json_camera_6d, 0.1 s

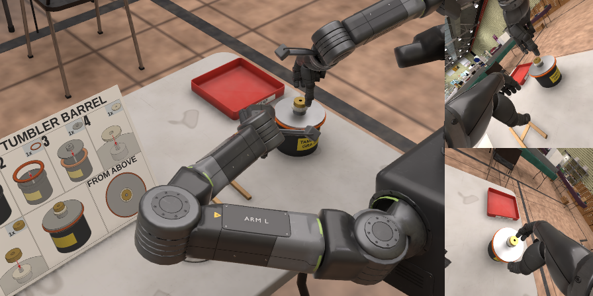R 194 -134 1457, -1 76 65, -14 -65 75, 60, tips 14 9 125, 24 84 125, 6 84 125, -10 40 66, -22 39 59. L 93 -20 1383, 1 50 87, -3 87 -50, 60, tips 15 -9 125, 21 -84 126, 4 -84 125, -12 -85 122, -27 -87 109. Base. Camera 1062, 1 -75 -66
{"right": {"position": [0.194, -0.134, 1.457], "rotation": [-0.990, 0.082, -0.118, -0.143, -0.648, 0.749], "gripper": 0.060, "thumb": [0.014, 0.009, 0.125], "index": [0.024, 0.084, 0.125], "middle": [0.006, 0.084, 0.125], "ring": [-0.010, 0.040, 0.066], "little": [-0.022, 0.039, 0.059]}, "left": {"position": [0.093, -0.020, 1.383], "rotation": [1.000, 0.021, -0.022, -0.029, 0.867, -0.498], "gripper": 0.060, "thumb": [0.015, -0.009, 0.125], "index": [0.021, -0.084, 0.126], "middle": [0.004, -0.084, 0.125], "ring": [-0.012, -0.085, 0.122], "little": [-0.027, -0.087, 0.109]}, "base": [0.000, 0.000, 0.000]}

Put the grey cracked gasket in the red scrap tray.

{"right": {"position": [0.183, -0.121, 1.444], "rotation": [-0.907, 0.266, -0.326, -0.420, -0.593, 0.687], "gripper": 0.060, "thumb": [0.015, 0.009, 0.125], "index": [0.024, 0.084, 0.125], "middle": [0.006, 0.085, 0.125], "ring": [-0.010, 0.040, 0.066], "little": [-0.021, 0.039, 0.058]}, "left": {"position": [0.046, -0.018, 1.351], "rotation": [0.998, -0.037, 0.050, 0.058, 0.839, -0.541], "gripper": 0.060, "thumb": [0.015, -0.009, 0.125], "index": [0.021, -0.085, 0.126], "middle": [0.004, -0.085, 0.125], "ring": [-0.012, -0.085, 0.121], "little": [-0.027, -0.087, 0.109]}, "base": [0.000, 0.000, 0.000]}
